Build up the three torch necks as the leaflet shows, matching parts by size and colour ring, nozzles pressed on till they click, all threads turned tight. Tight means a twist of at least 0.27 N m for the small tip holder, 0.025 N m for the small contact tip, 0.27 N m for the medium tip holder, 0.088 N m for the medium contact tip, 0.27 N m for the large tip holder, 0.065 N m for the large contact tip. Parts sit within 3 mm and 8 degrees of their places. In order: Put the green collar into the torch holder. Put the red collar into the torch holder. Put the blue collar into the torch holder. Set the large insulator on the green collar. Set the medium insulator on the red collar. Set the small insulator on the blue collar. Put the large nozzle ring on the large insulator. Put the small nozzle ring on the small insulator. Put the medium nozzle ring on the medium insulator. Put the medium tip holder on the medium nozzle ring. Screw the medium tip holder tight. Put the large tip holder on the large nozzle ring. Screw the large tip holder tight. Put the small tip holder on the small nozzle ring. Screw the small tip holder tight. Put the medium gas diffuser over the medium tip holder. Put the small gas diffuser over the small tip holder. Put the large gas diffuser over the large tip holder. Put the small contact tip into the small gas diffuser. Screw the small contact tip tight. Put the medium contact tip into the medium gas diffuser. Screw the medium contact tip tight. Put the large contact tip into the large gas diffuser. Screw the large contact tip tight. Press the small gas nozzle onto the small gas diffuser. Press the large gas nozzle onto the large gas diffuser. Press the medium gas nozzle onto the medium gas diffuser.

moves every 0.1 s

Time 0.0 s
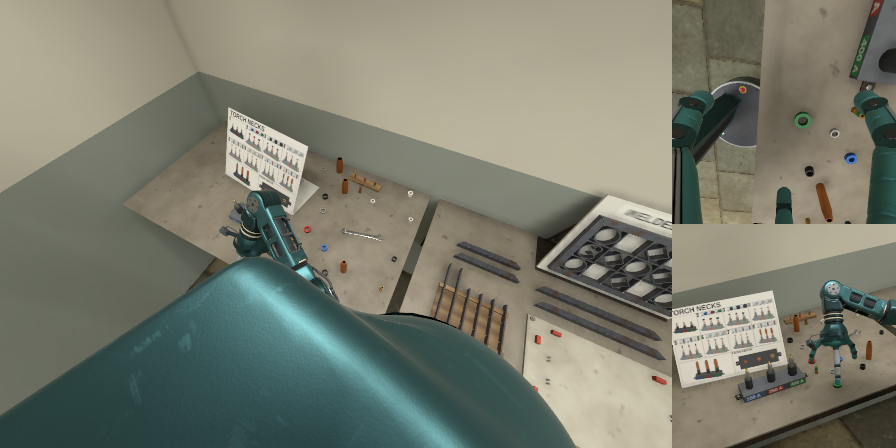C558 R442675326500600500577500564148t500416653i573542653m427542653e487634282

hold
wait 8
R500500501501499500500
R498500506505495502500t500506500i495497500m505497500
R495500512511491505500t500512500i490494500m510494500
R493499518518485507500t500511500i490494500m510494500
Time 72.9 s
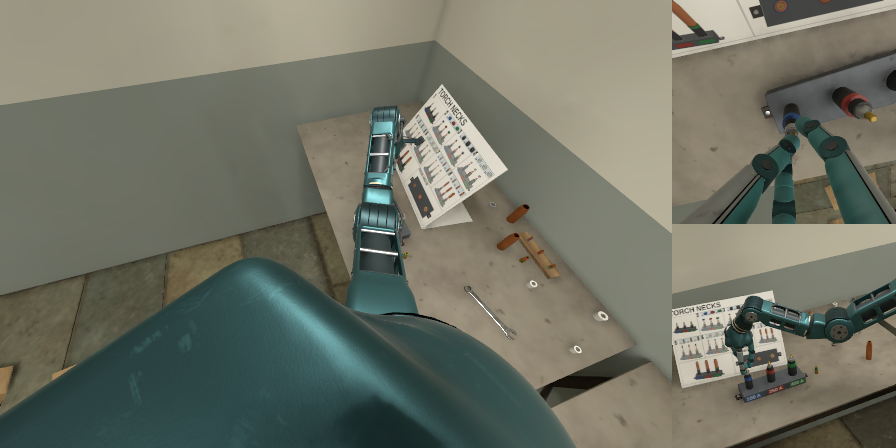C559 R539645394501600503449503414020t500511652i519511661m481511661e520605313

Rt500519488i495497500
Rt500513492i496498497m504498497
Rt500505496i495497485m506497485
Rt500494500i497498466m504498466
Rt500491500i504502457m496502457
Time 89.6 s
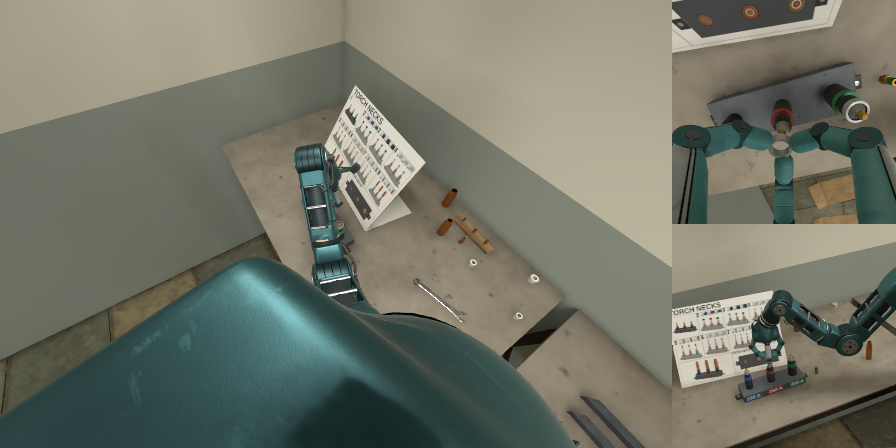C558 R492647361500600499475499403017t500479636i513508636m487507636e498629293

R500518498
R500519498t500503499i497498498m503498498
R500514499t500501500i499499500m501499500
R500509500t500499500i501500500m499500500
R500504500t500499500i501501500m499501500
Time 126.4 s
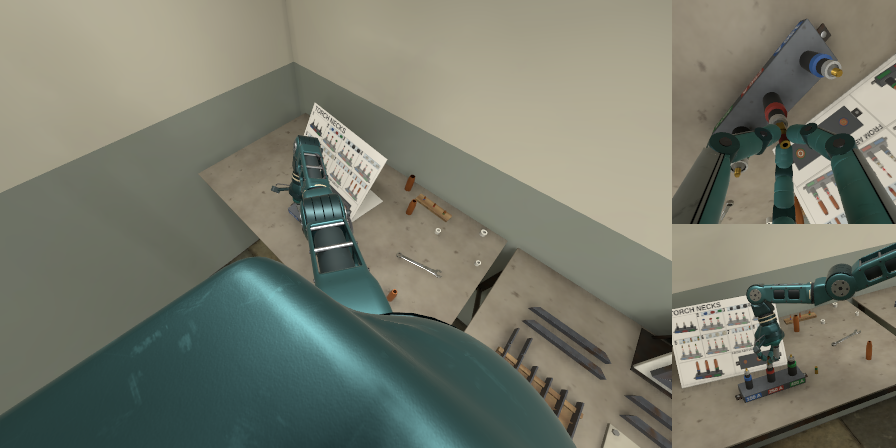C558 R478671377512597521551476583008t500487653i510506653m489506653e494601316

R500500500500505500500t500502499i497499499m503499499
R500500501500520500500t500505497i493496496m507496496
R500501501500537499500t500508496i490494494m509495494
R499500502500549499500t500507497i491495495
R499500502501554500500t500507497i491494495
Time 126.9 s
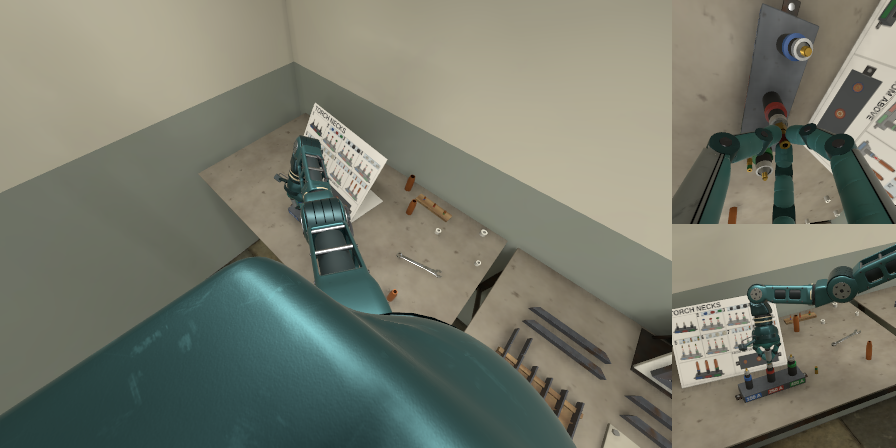C558 R478671377522597512583475550006t500488652i510506652m490506652e494602315

R500500502501555501500t500508496i490494494m510494494
R501499501501555501500i489494494
R501500501500555500500
R501500501500555500500
R501500501501554500500
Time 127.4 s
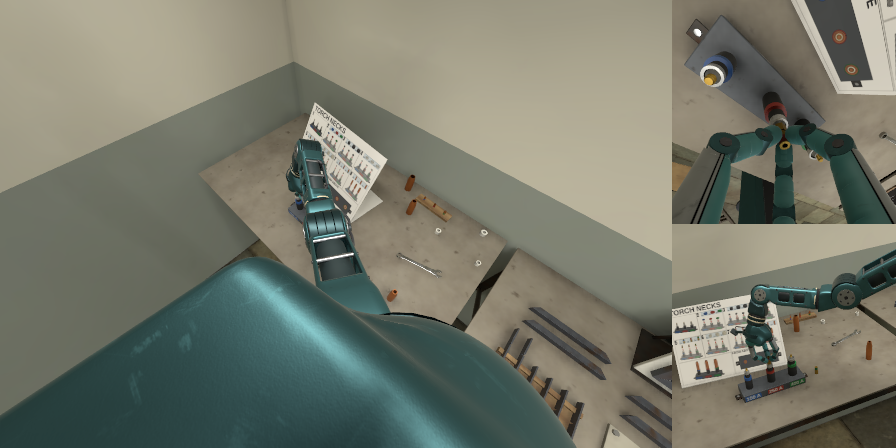C559 R479671377520597486580476445006t500489652i509505652m490506652e495608311

R501499501501551499500
R501499501501543500500
R500500500501524500500
hold
hold
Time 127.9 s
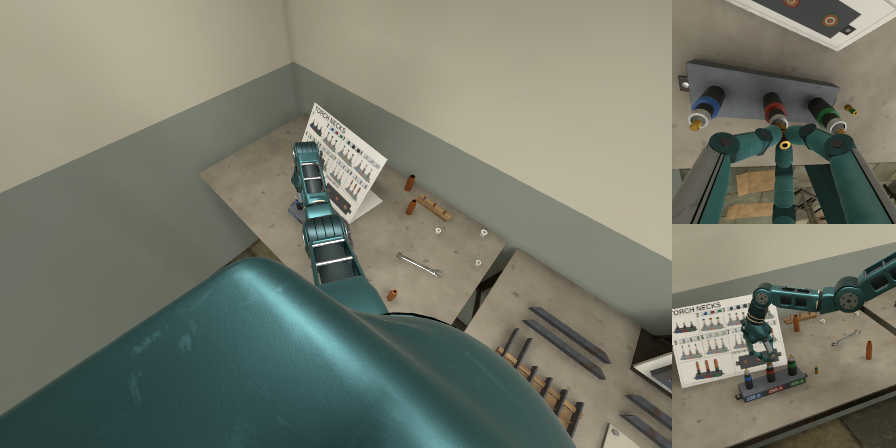C558 R478671378511597479544476413006t500489652i509505652m490506652e494611310

Rt500507497i491495495
R500500500499498500500t500503499i496498498m505497498
R500500500499494500500t500499500i501500500m499500500
R499500500500486500500t500499500
R499500499500469500500t500498500i501501500m499501500
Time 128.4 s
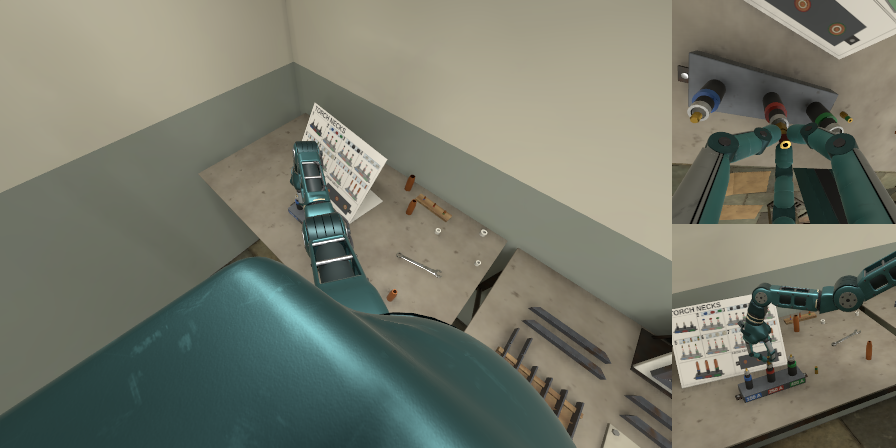C558 R478671378515597481558476422009t500487652i511506653m489507653e494610310

R499500498500453500500t500498500i501501500m498501500
R499500498500445500500t500496500i503502500m497502500
R500500498500443500500t500494500i506503500m495503500
R500499499500443500500
R501499499499444500500
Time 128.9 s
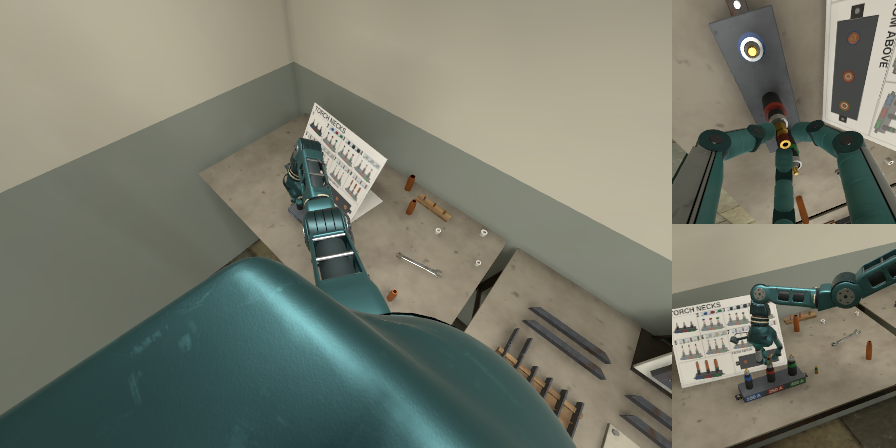C558 R478671377525597503596475509021t500480652i516509653m484509653e494607312

R501500498499444500500
R501500499499444501500
R501500499499444500500
R501499499500444500500
R501500498500444500500
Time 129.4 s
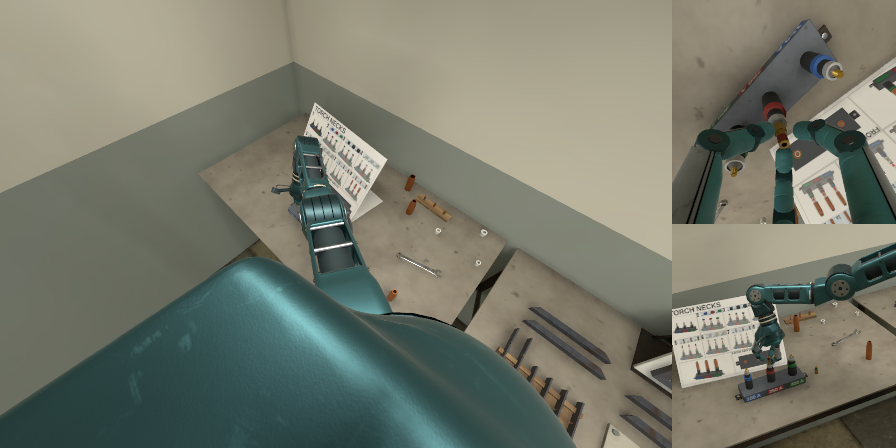C558 R478671377510597523539475589023t500480652i517510653m483510653e493601316

R502500499500444500500
R501499499499444500500
R501499500499444500500
R501499501500443500500
R501500500500443499500
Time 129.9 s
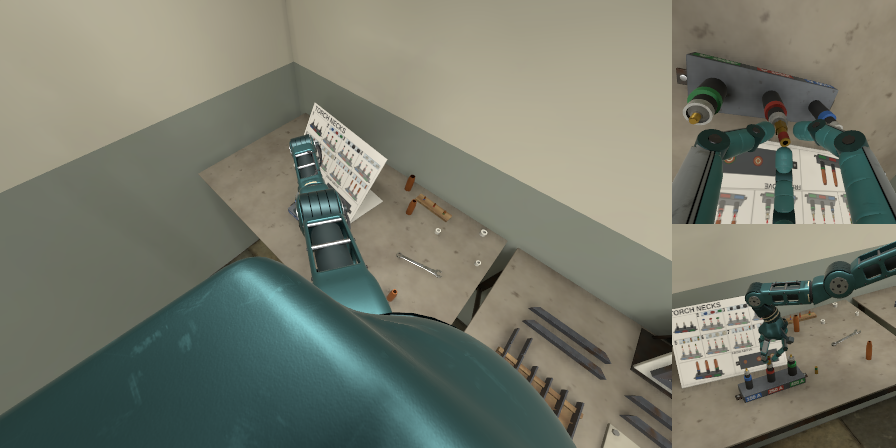C558 R479671377485597520442475578023t500480652i517510653m483510653e492598317

R500500500500444499500
R500500501500444500500
R500500501500443500500
R500500501500444500500
R500500501500448500500
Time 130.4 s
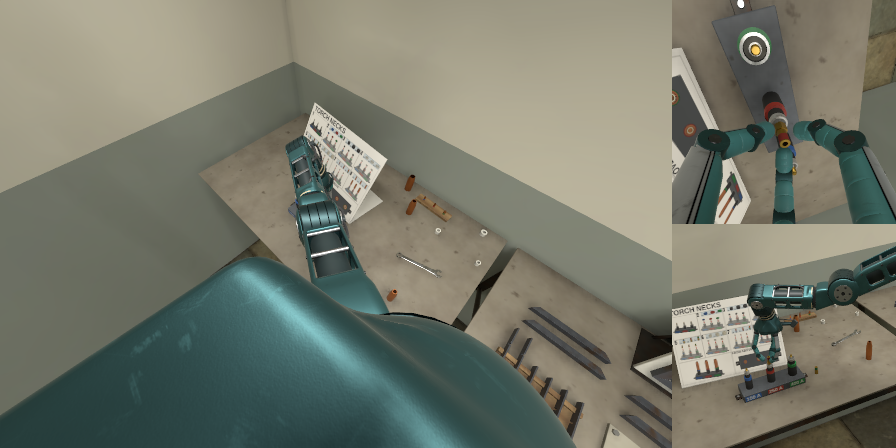C558 R479671377476597497404475489023t500480652i517510653m483510653e491604314

R500501501501453499500
R499501501502460497500
R498503500504466495500
R498503500505468494500
R499503499506468495500
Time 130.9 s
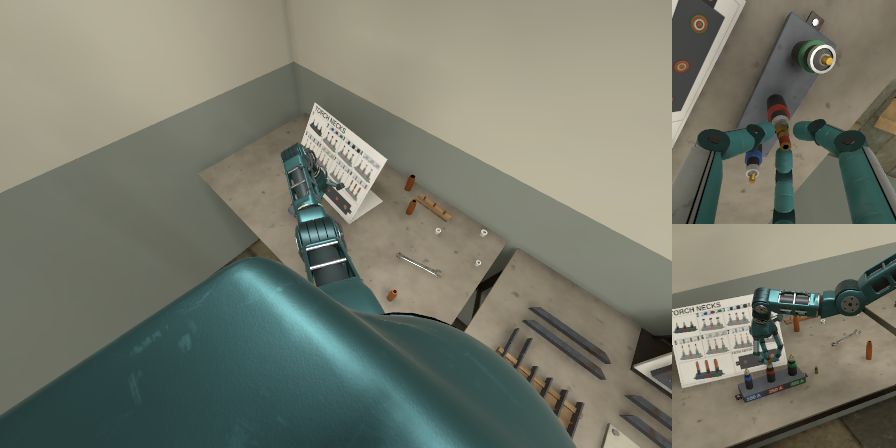C558 R479672378490599489433485427023t500480652i517510653m483510653e491611309

R499504499507462495500
R499505498509457495500
R499504498509461497500
R501503498507470499500
R501502500504483500500
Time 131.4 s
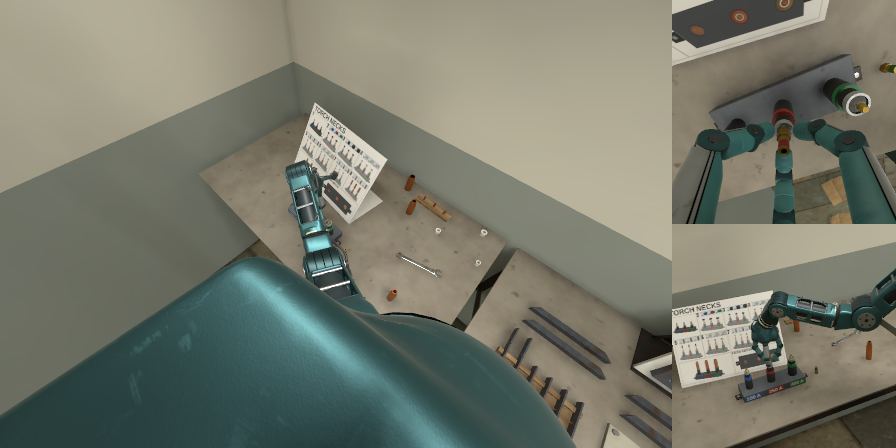C558 R478674377500600499488499401023t500480652i517510653m483510653e494625297

hold
hold
hold
R500501498
R501501498t500503500i496498500m503498500
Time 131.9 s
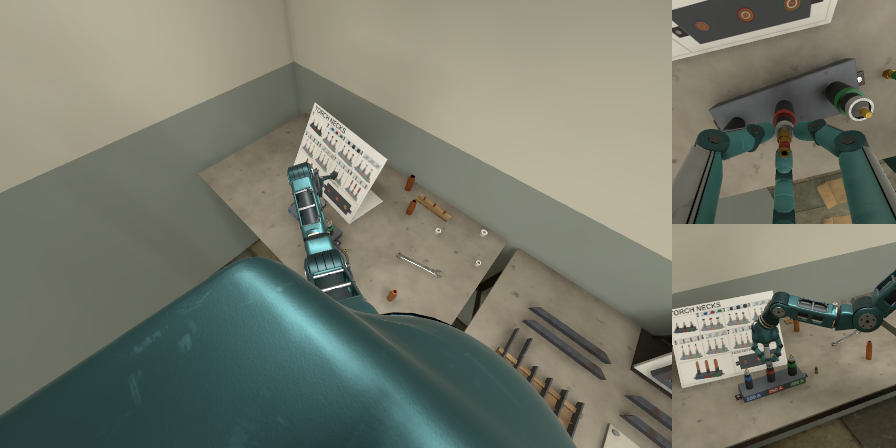C558 R478674377500600500493500400023t500480652i517510653m483510653e494626296

Rt500505500i494497500m505497500
Rt500505500
Rt500505500i494497499m505497499
Rt500505500i494497499m505497499
Rt500501500i495497500m501499500
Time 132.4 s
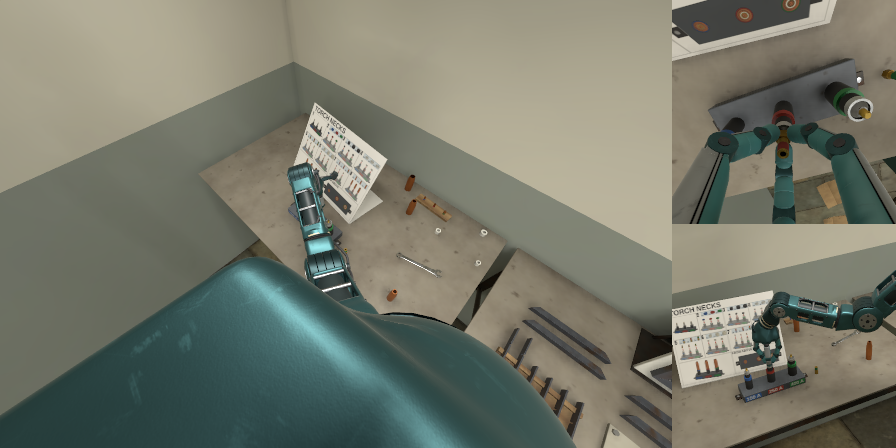C558 R479674377500600500493500400010t500486653i511506653m488507653e494626296

Rt500515491i480488486m520489487
Rt500530478i464479465m536479466
R499501500500502499500t500533475i461478459m539477460
R499500500500509499500t500529480i466480467m535480467
R500499500500517500500t500528481m535480468
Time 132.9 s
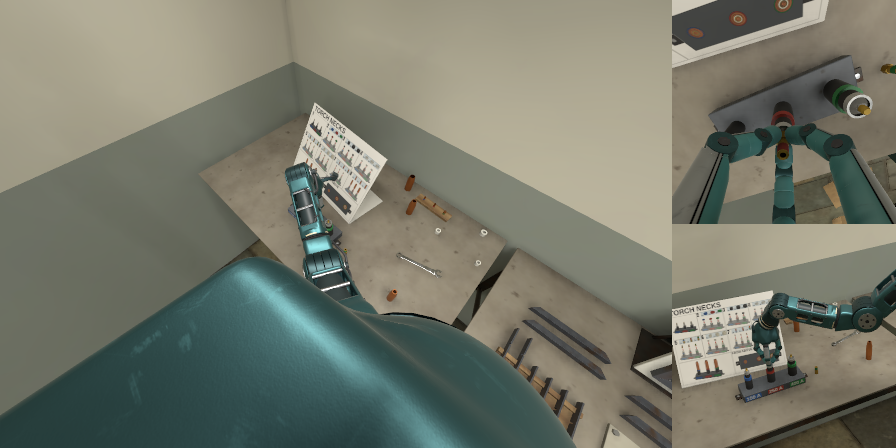C558 R479675377501600500484500401006t500488651i509505652m490506652e494625296

R500499500500522500500t500529479i464479464m536479465
R500499500500525500500t500533475i461477458m540477459
R500499500500526500500t500536471i458476451m542475453
R500499500500526500500t500537469i457475448m543475450
R500499500500523500500
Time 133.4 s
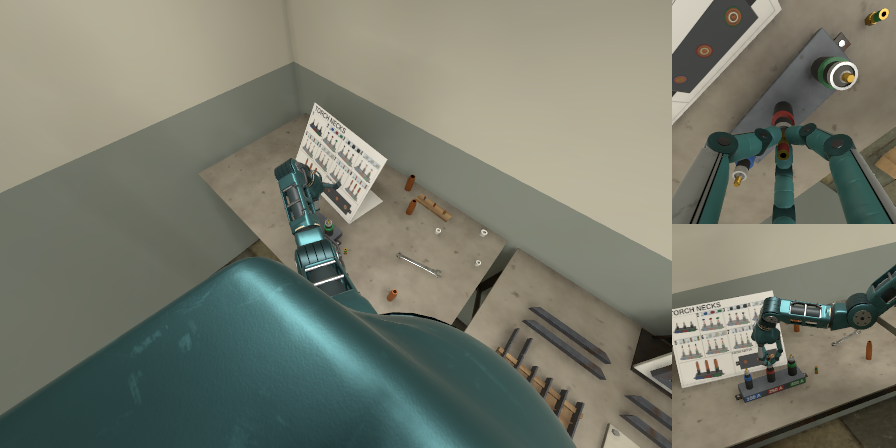C558 R479675377500600499442500418006t500488651i509505652m490506652e490621300

R500499500500519500500
R500499500500514500500
R500499500500511500500
hold
hold
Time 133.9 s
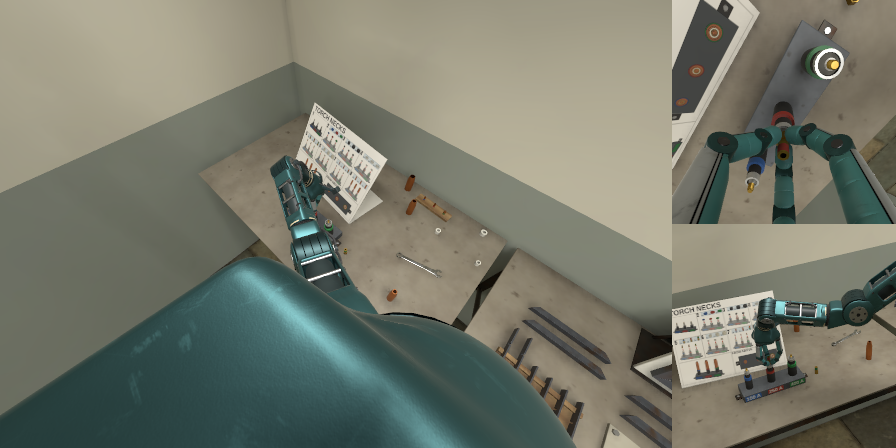C558 R479675377500600499429499430006t500488651i509505652m490506652e488618303

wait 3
R499498500
hold
hold
Rt500521487i473485478m527484479
Rt500499500i499500500m501500500
Ri501500500m499500500
Rt500499500m499501500
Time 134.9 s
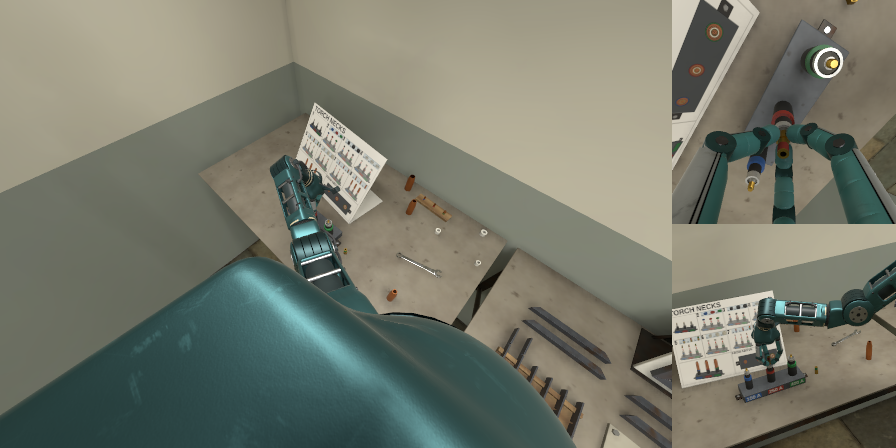C558 R478674377500600500428500430011t500486652i511506653m488507653e488617303

Rt500499499i500500499m499501499
Rt500498499i501500499m498501499
Rt500494500i507504499m495503500
Rt500493501i508504499
Rt500496501i506503500
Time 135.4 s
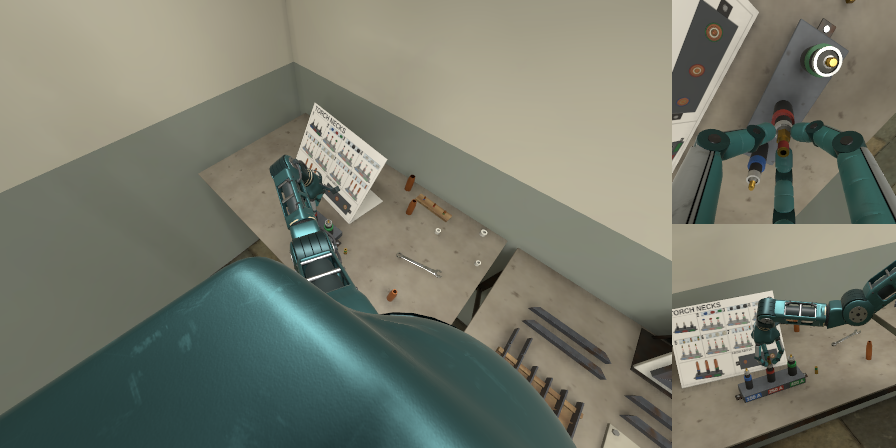C558 R478674377500600500428500431022t500480652i516509652m484509652e488617303

Ri502501500
hold
hold
R500495500
R500486500
R502478498
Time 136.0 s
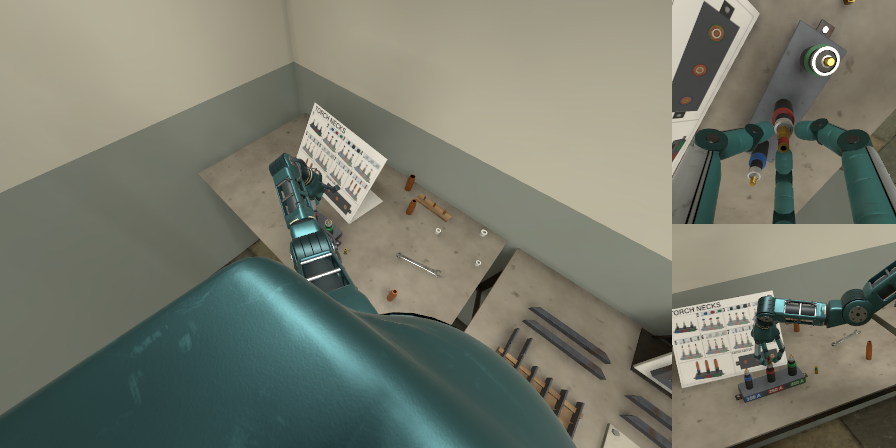C558 R478672377500600500428500431025t500479652i519511652m482510652e488617303

R506475495
R516479487m499501500
R529487477500499500500
R537496470
R539501468499498499500
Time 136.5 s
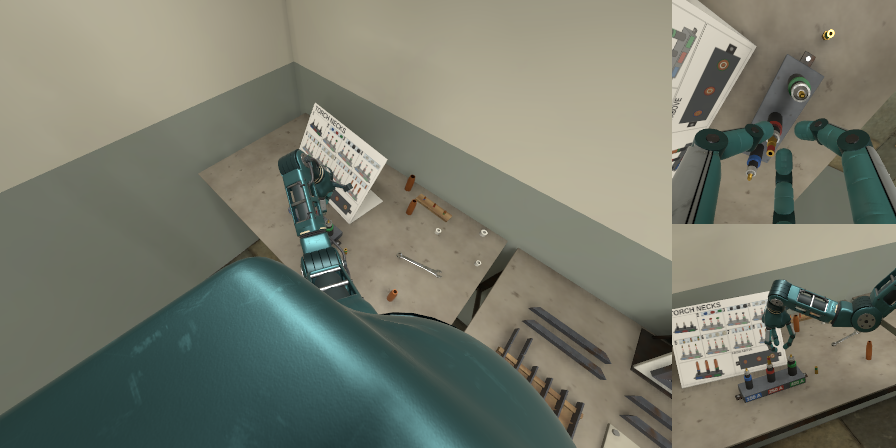C558 R487663370500600500428500430026t500479652i518511652m482511652e494626295

R534503471499498499500
R525504479
R515503488
hold
hold
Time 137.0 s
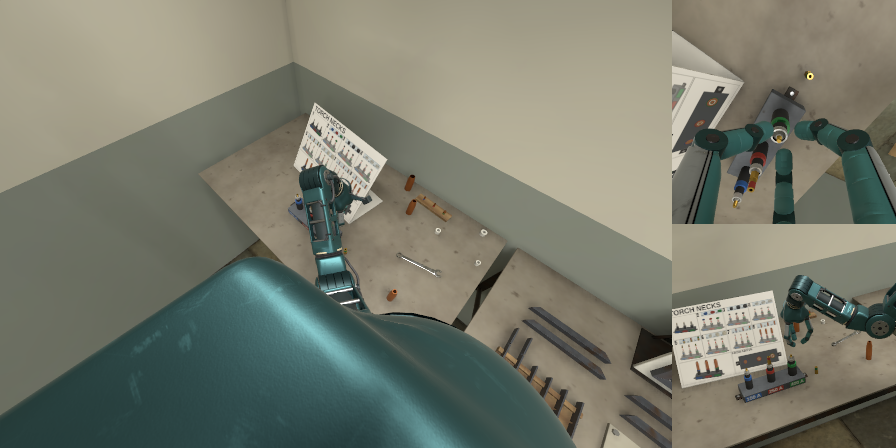C558 R501664359500600500430500429026t500479652i518511652m481511652e500634287

R500500500
hold
B498500505
B491500519
R498500500 B481499536
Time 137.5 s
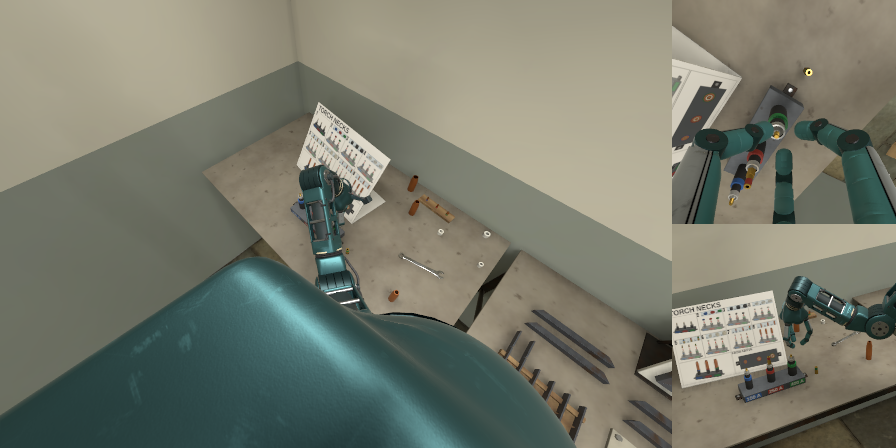C559 R500664358500600499430500429026t500479652i518511652m481511652e499633287

R495499499500499500500 B474499547
B471499549
B472499548
B476500541
B484500526
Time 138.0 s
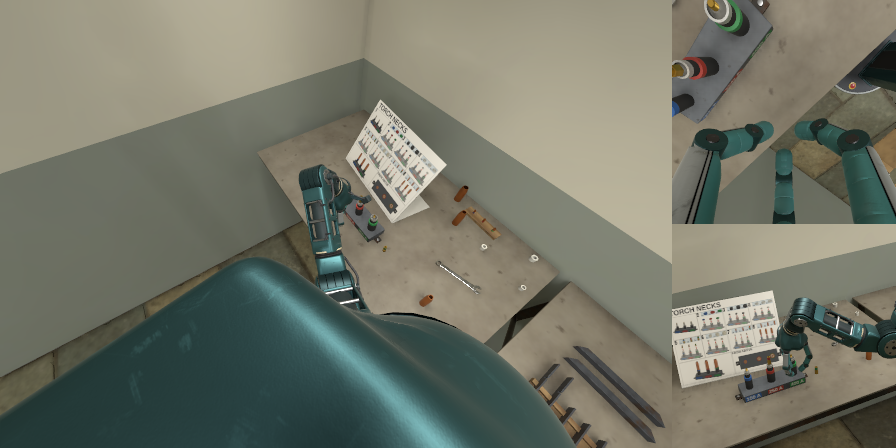C558 R501664359501600500430500428026t500479652i518511652m481511652e501633288

R505501501
R505502502
hold
hold
R498499499
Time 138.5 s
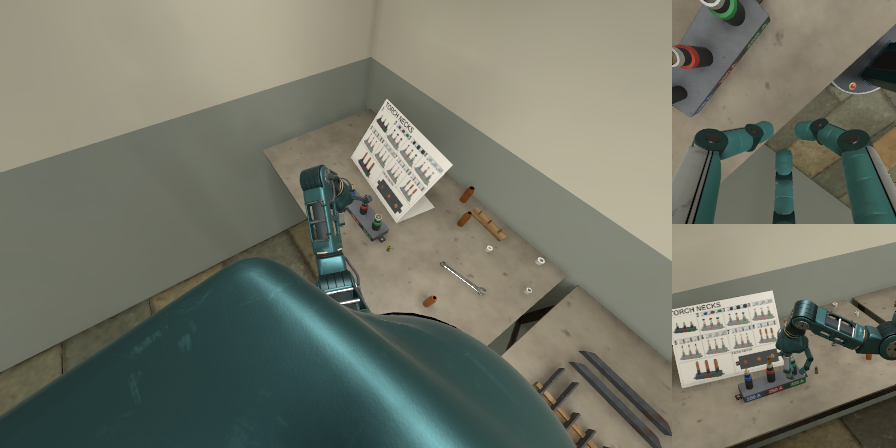C559 R501664358500600499430499428026t500479652i518511652m481511652e499633287

hold
hold
hold
hold
R507496499
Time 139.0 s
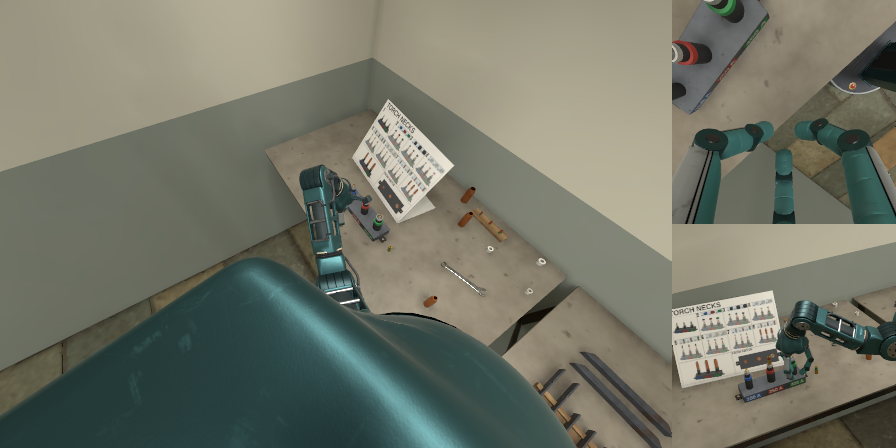C558 R501664359500600499430500428026t500479652i518511652m481511652e500633287

R515494496500499500500
R528501492500498500500
R540510490500498500500
R545516490500498500500
R545520490500498500500
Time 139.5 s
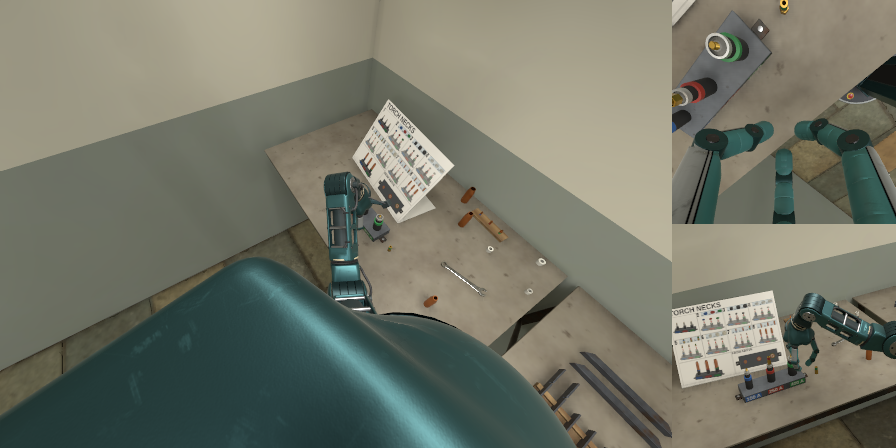C558 R517667355500600499432500426026t500479652i518511652m481511652e508637283

R543522490500497500500
R542522490
R542523490501498500500
R541525491501497500500
R539527491
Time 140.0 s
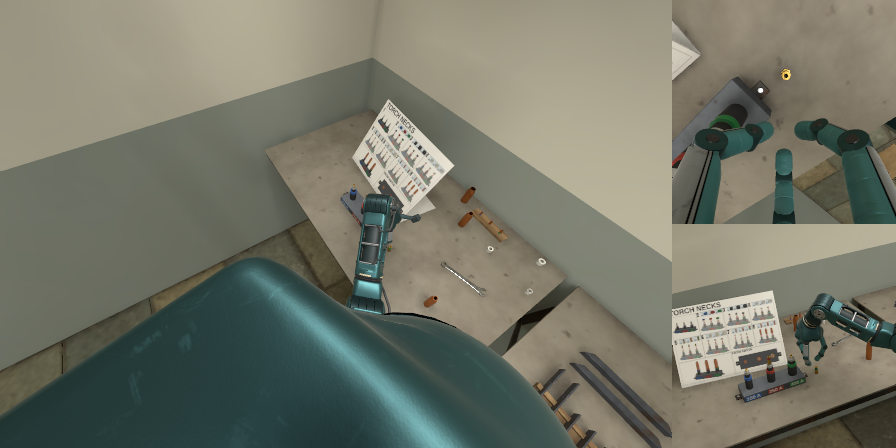C558 R540679350499600500436499423026t500479652i518511652m481511652e516641274

R535528492500498499500
R524524495
R512518497
R504510499501500500500
R501503499
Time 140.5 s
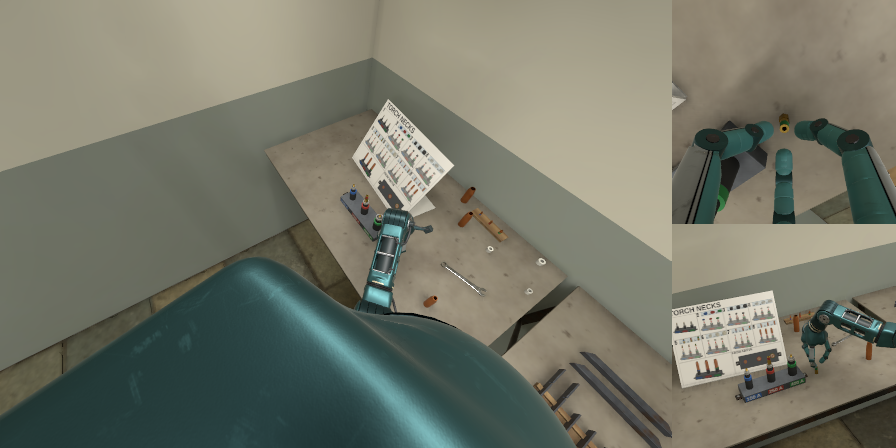C558 R551690347500600500438500422026t500479652i518511652m481511652e519641271

hold
R500500500
R500502500
R500509500
R500517499t500502500i498499500m502499500
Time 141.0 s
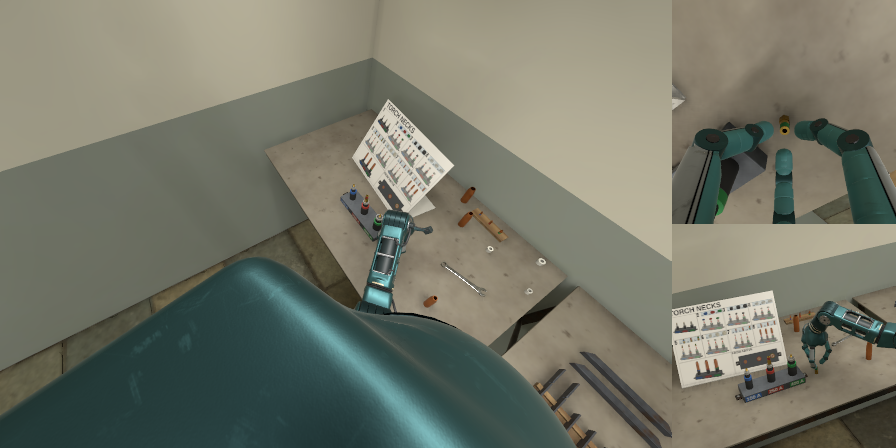C558 R551692347500600500438500422026t500479652i518511652m481511652e519642271

R500518499500500499500t500504500i496498500m504498500
R500514499t500504500
R499507500t500504500i496498500m504498500
Rt500504500i496498500m504497500
Rt500504500i496498500m504498500
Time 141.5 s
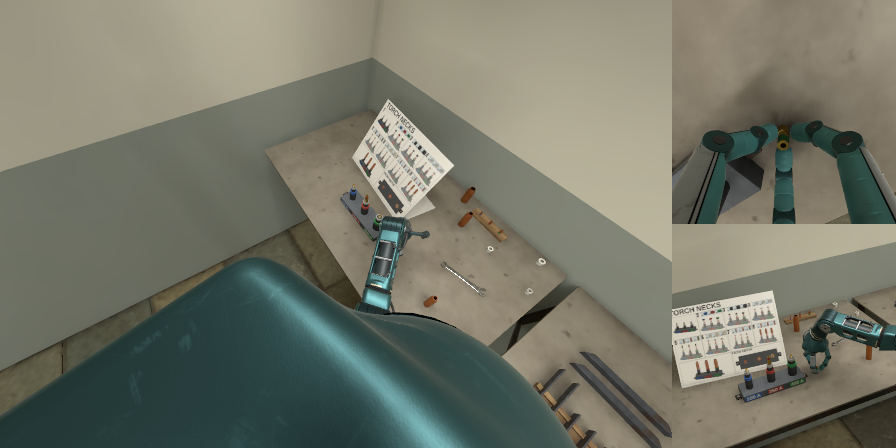C558 R551698347500600500438500422015t500484652i514508652m486508653e519642270

Rt500504500i496498500m505497500
Rt500504500i496498500m505497500
R500495501t500505500i496498500m505497500
R500488502t500502499i497498498m503498498
R500478507t500505497i493496496m507496495
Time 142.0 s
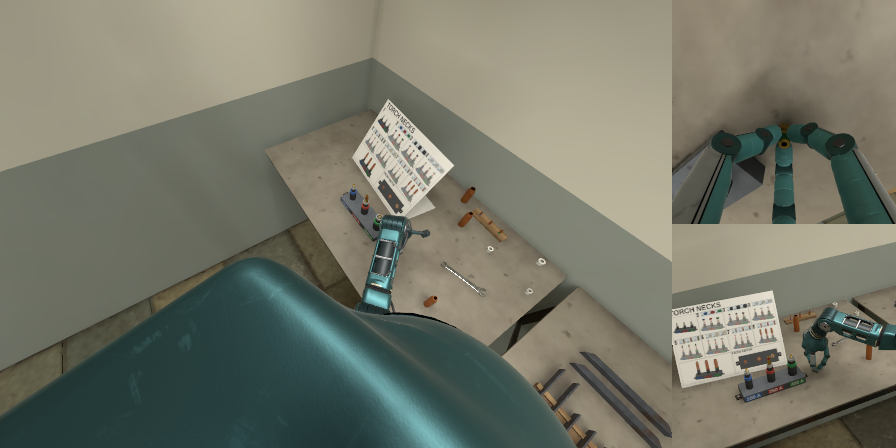C558 R551697347501600500438500422008t500488653i511506653m489506654e519642271

R500470514t500508495i489494493m511494492
R500471516m511493493
R500478514t500507497i491495495m509495495
R500487509500501500500t500505497i493496496m507496496
hold
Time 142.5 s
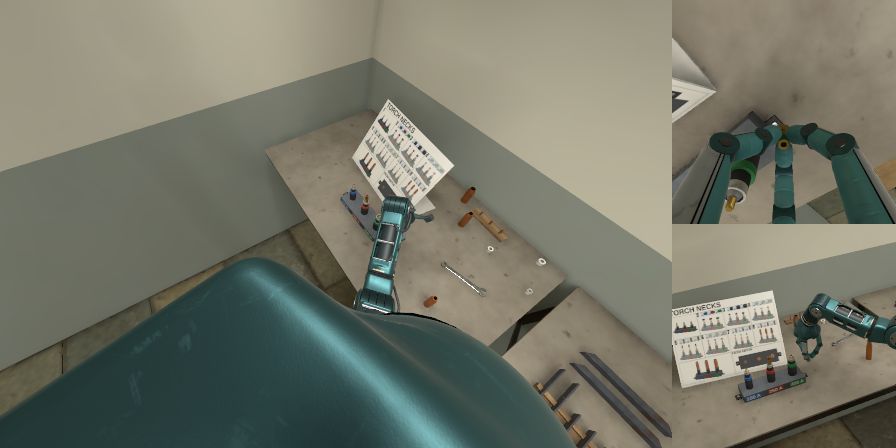C558 R551683354501600500437501422006t500488652i510506652m490506652e521638278

R500499500
hold
hold
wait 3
R501501499
hold
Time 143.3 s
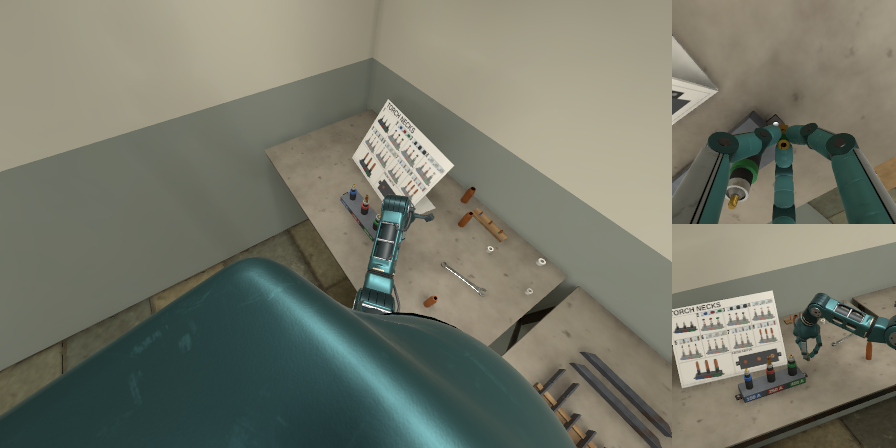C558 R551683354501600500437501422007t500488652i510506652m490506652e521638278

hold
hold
B495500500
B483500500
B473500501
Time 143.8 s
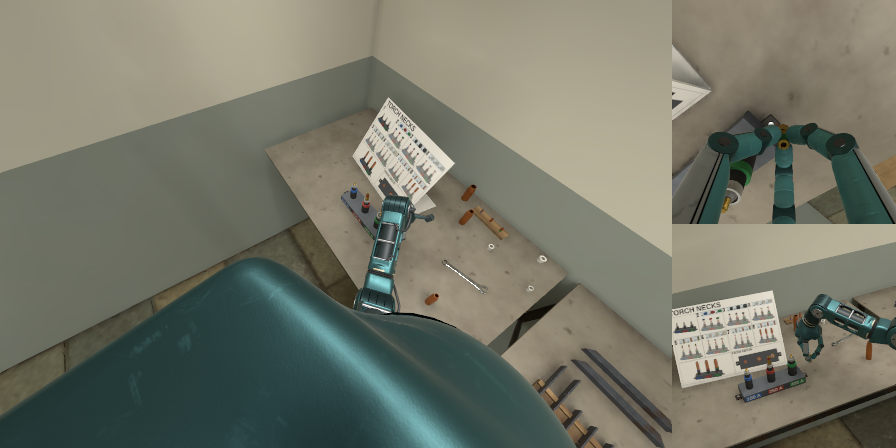C559 R550684353500600500437500422007t500488652i510506652m490506652e519638277

B471500502
B481500503
Ri494495496m506495496
Ri494495496
R506504505499500501500i494495496m506495496
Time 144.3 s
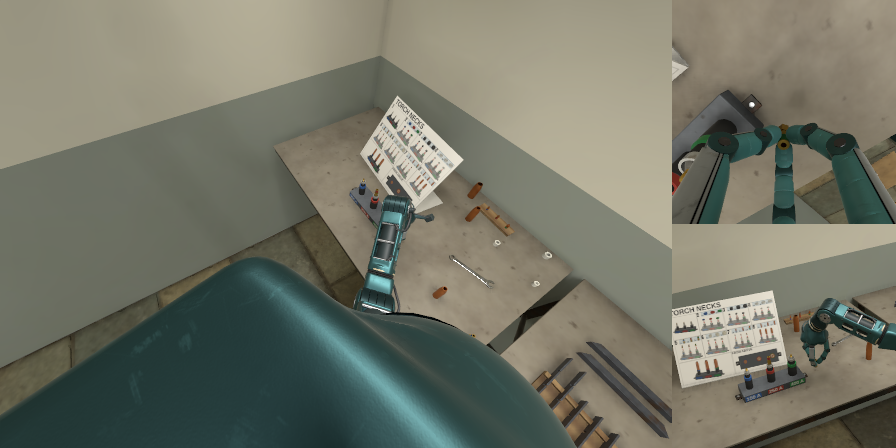C559 R551683354501600500437501422007t500488652i510506652m490506652e520639278

Ri494495497m506495497
Ri494495497m506495497
R496497497i494495497m506495497
Ri494495496m506495496
Ri494494496m506495496
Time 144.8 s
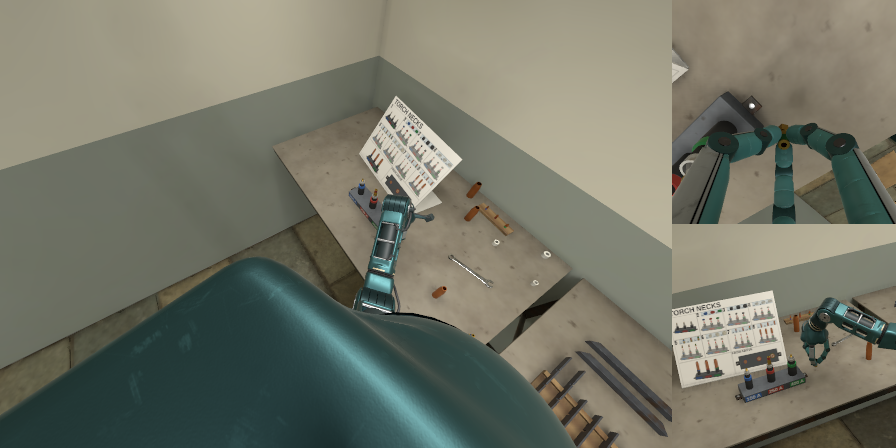C558 R552683354501600500437501422007t500488652i510506652m490506652e521638279

Ri494494496m506495496
Ri494495496m506495496
R499493501i494494496m506495496
R498483504i494494496m506495496
R498473515i494494496m506495496
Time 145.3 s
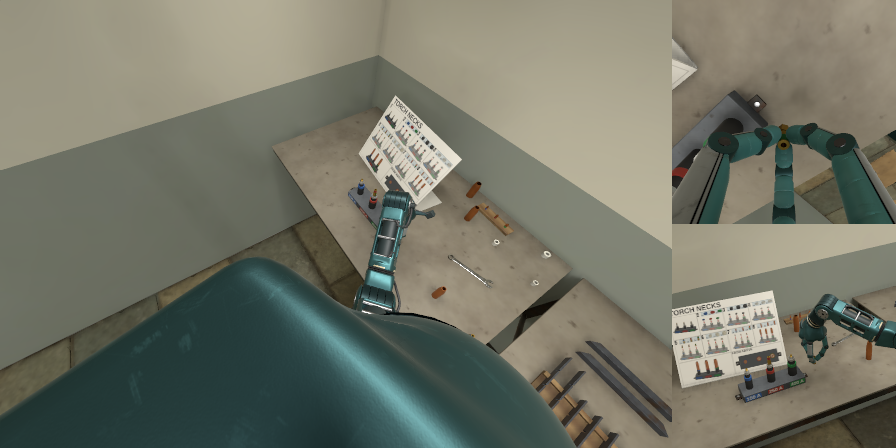C558 R551679356501600500437500422007t500488652i510506652m490506652e521638280

R498467528499501501500i494494497m506495497
R497467538i494494496m506495497
R496470541499501501500i494494496m506495497
R496481533499502501500i494494496m506495497
R497495521t500506497i494494496m507494496
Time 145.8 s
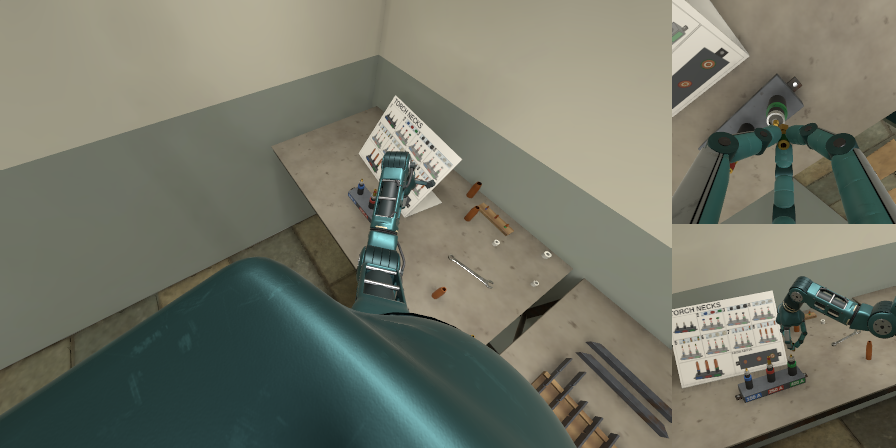C559 R549665372499600498435498424007t500488652i510506652m490506652e523624298

R499503511t500507497i493493495m508494495
R500502504t500506497i494494496m506494496
Ri494494496m506495496
Ri495494496m506495496
Ri494494496m506495496
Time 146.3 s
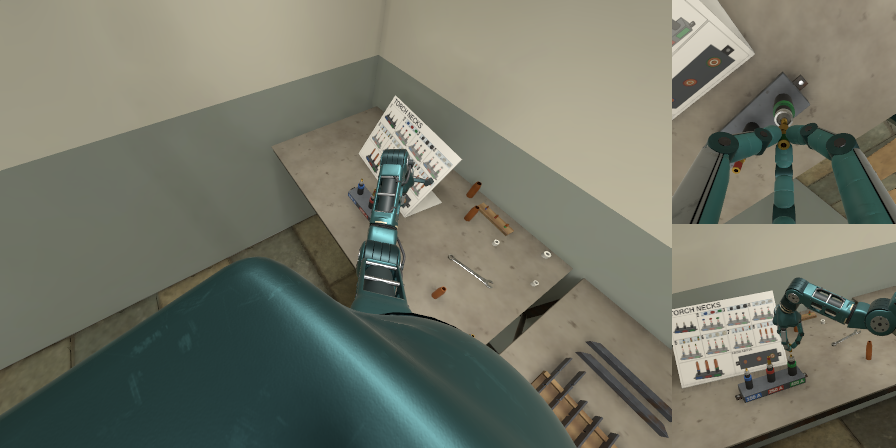C558 R549666375499600498435498424007t500488652i510506652m490506652e523622300

R500503499i494494496m506495496
R500508499501500501500i494494497m505495497
R500510499502500501500i494494497m505495497
R500508499i494494496m505495497
R500506500i494494496m506495497
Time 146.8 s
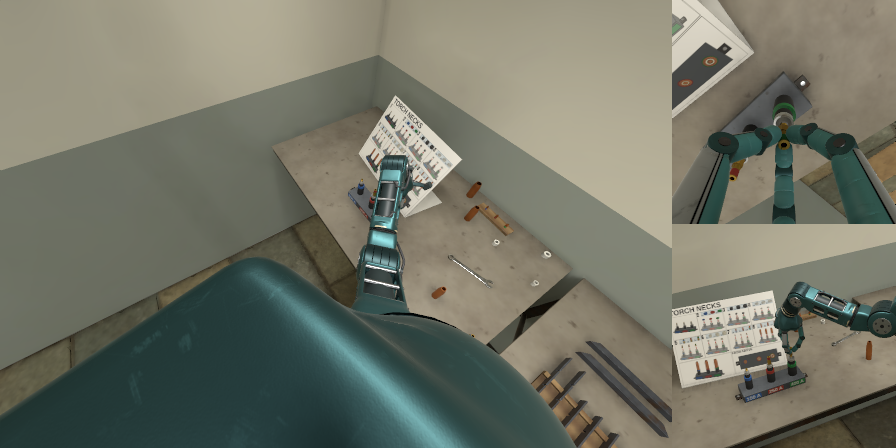C558 R549670375498600500435499424007t500488652i510506652m490506652e523624299

R500506500i494494496m506495497
R500504500i494494496m506495496
R500502500i494494496m506494496
Rt500506497i493493495m507494495
Rt500506498i494494496m506495497
Rt500507497i493493495m507494496
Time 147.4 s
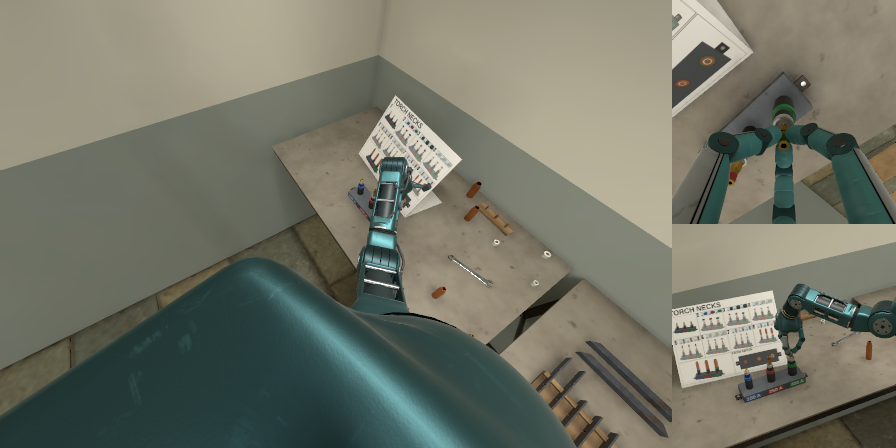C558 R549671375498600500435499424007t500488652i510506652m490506652e523624299

R500501500499505500500i492492494m508493495
R500501500498512501500t500508496i491492494m509492494
R501501501497523504500t500507497i493493496m507493496
R501501501495534506500t500506497i494494496m506494496
R502501500495543508500i495494497m505495497
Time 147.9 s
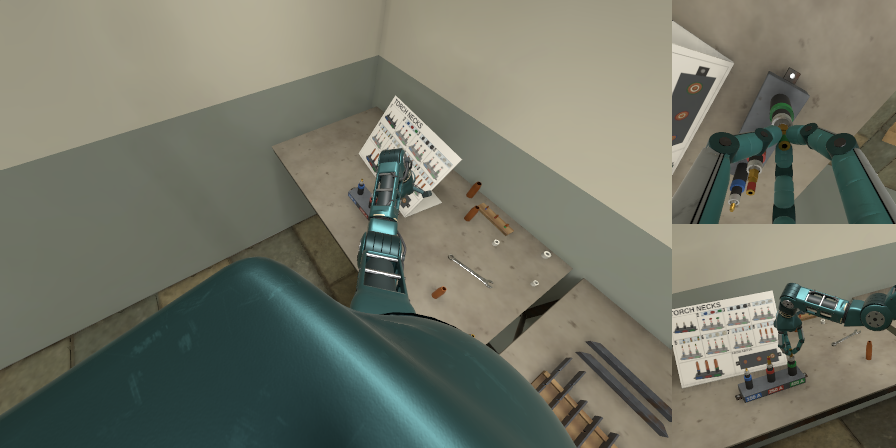C558 R549671375491599497410490457007t500488652i510506652m490506652e524618304

R502501500496549510500i494494496m506494496
R502501499498552510500i493493496m507494496
R502501498500553510500t500507497i492492495m508493495
R500501498501553507500i490492494m509492495
R499500498500553504500t500507497i490492493m509492494
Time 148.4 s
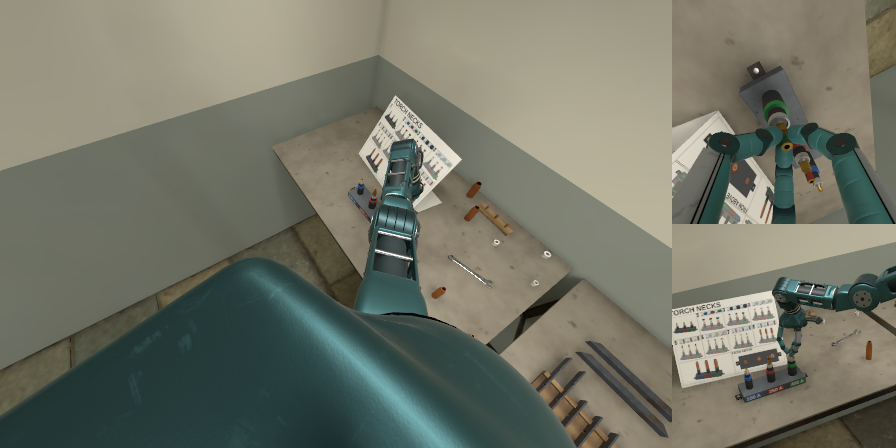C558 R549671375478597514417474549006t500489651i510506652m490506652e529605312

R498500499500554501500i490491493m509492494
R498501499500553500500i490491493m510492494
R498500500500553500500i490492493m509492494
R498500500500553501500i490492493m509492494
R498500501500553501500t500506497i490491493m509493494
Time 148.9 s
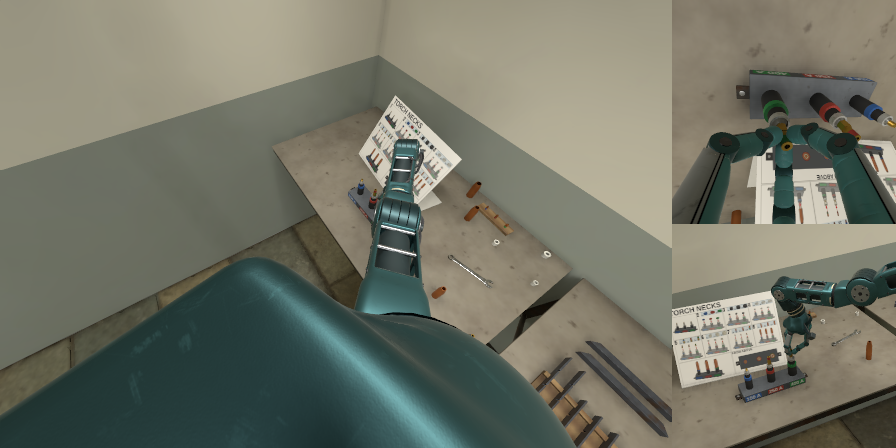C558 R549671375497597526487474596006t500489651i511506652m490506652e530602314

R498500502500553501500i490491493m509493494
R498500502500553500500i490491493m509493494
R498500502500554500500i490491494m509493495
R499501502501554500500i490491493m509493494
R499501503501553500500i490492493m509493494
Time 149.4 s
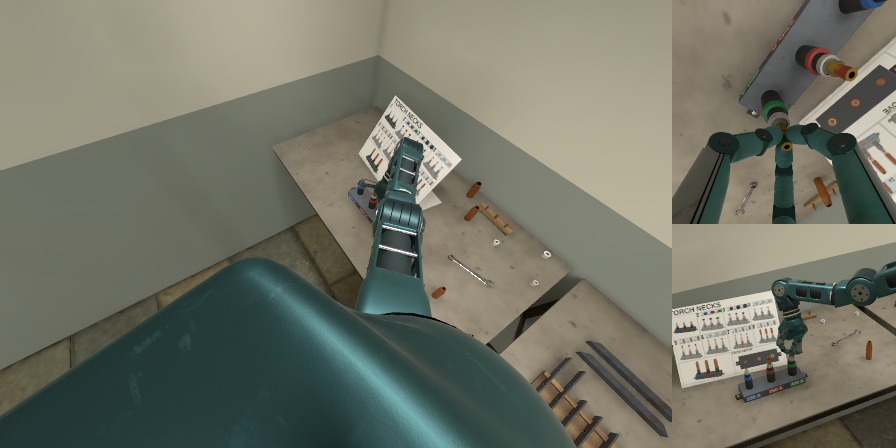C558 R548671375520597517574474562006t500489651i510506652m490506652e531602314

R500500503500553501500i490492493m510493494
R501500503501554501500i490492494m510493494
R501501503501554500500i490492494m510492494
R501500503500553500500i490492494m510493494
R502500502500553500500i490492494m510493494
